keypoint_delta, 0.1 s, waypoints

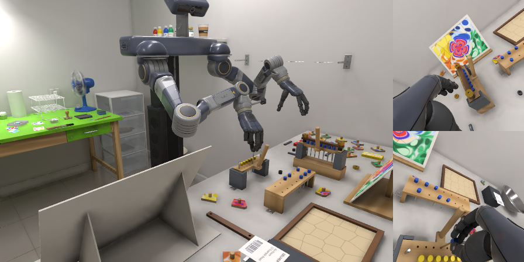R 224 364 950, 0 100 0, 34 0 -94, 3, tips 15 38 124, 23 57 125, 6 55 125, -10 42 56, -22 42 51. L 430 260 1145, 0 100 0, -71 0 70, 96, tips 15 12 123, 21 -106 124, 4 -106 125, -13 -107 122, -28 -104 102. Base. Camera 509, 0 29 96, 100 1 0

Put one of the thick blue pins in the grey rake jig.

R500507502503499495500499504t500508497i500496499m500497499r500499501l501499501 L499500500503501500501499499 B500500500
